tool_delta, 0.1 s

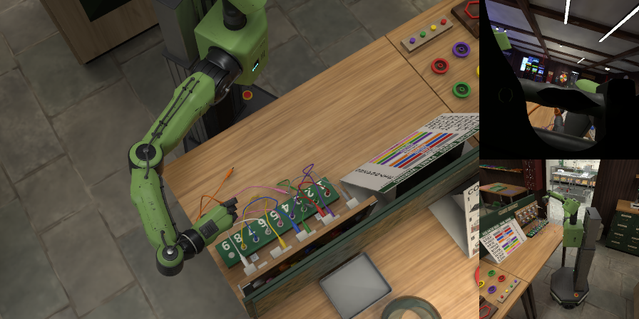R -111 1400 414, 31 75 58, 76 -56 32, 2, tips 18 34 106, 19 56 108, 7 45 62, -10 43 55. Base. Camera 2512, -5 93 36, 100 6 0

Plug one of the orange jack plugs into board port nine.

R471454498492501525498t501510495i502490494m500500500r500500500 B500500500
